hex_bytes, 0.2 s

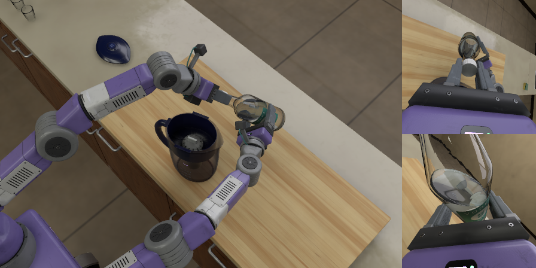R 157 1124 702, 22 22 95, 77 -64 -3, 79. L 37 983 672, 63 75 18, 63 -37 -68, 32. Camera 2277, -2 87 49, 100 2 0

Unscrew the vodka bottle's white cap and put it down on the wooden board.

80080080080080080045980B7FA7F97F5809528FFA
